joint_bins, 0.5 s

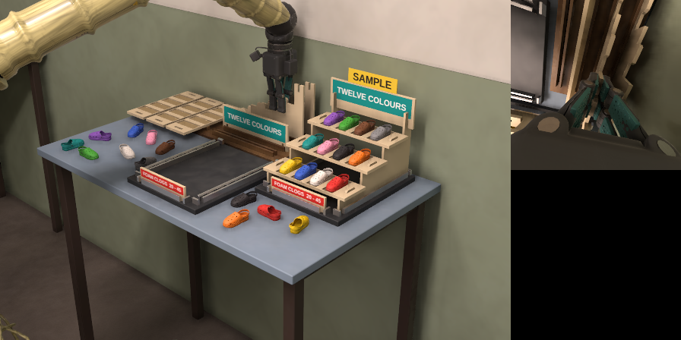R joints 117 18 30 65 -40 -63 -76, 954 -243 112, 0 0 -100, 99 10 0, 5. Torso joints 615. Base. Camera -283 -1617 793, 58 69 -43, 76 -65 -2

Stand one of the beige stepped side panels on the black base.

141 133 137 130 123 112 103 0 128 128 128 128
